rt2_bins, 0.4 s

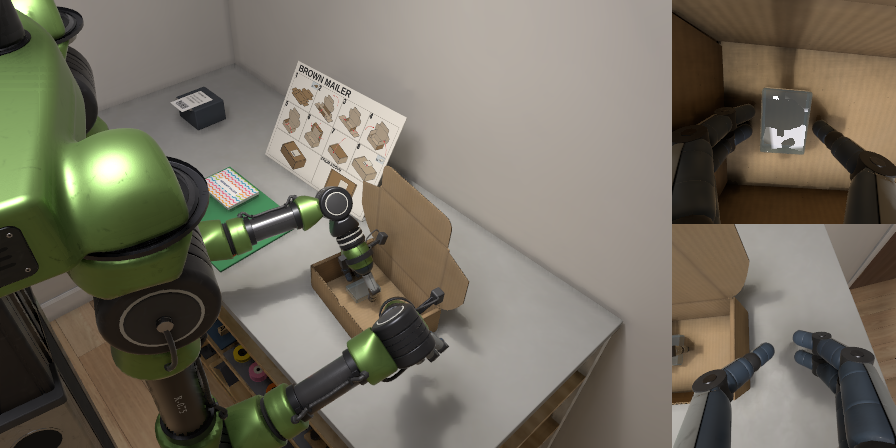R 521 -211 957, 57 -2 -82, -3 -100 0, 19, tips 0 -19 145, 12 18 146, -12 18 147. L 560 57 825, 17 -1 -99, -3 -100 0, 61, tips 0 39 146, 12 -38 147, -12 -41 147. Base. Camera 28 -652 1839, 40 62 -68, 84 -54 0

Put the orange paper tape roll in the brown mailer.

0 128 128 128 128 128 128 216 128 128 128 128 128 128 128 128 128 119 141 186 128 129 128 132 128 128 128 128 128 128 128 131 128 128 128 128
